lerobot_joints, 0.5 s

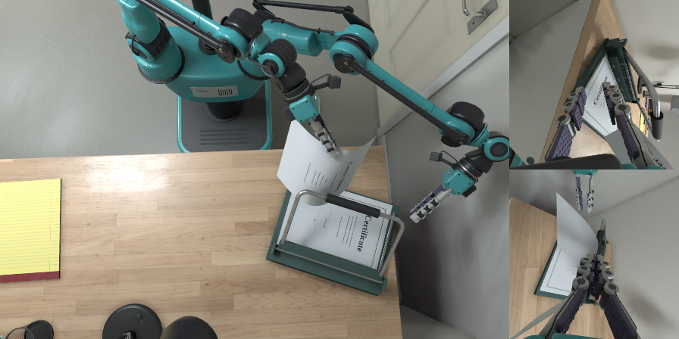R joints -56 5 91 -27 36 158, 460 335 1169, 67 52 -52, 69 -20 69, 1. L joints 53 54 94 57 96 -4, 615 594 1002, 60 -59 -54, 38 -38 84, 30. Torso joints 9. Camera 665 144 2076, -17 0 -98, 4 100 -1
{"right_j1.pos": -55.9, "right_j2.pos": 4.8, "right_j3.pos": 90.5, "right_j4.pos": -27.0, "right_j5.pos": 35.8, "right_j6.pos": 157.6, "right_grip.pos": 1, "left_j1.pos": 52.7, "left_j2.pos": 53.6, "left_j3.pos": 93.8, "left_j4.pos": 57.1, "left_j5.pos": 96.3, "left_j6.pos": -4.1, "left_grip.pos": 26, "t1.pos": 9.0}

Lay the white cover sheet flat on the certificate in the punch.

{"right_j1.pos": -58.5, "right_j2.pos": 21.8, "right_j3.pos": 96.3, "right_j4.pos": -38.1, "right_j5.pos": 37.8, "right_j6.pos": 167.8, "right_grip.pos": 0, "left_j1.pos": 52.7, "left_j2.pos": 53.4, "left_j3.pos": 93.9, "left_j4.pos": 57.2, "left_j5.pos": 96.4, "left_j6.pos": -4.1, "left_grip.pos": 26, "t1.pos": 9.0}
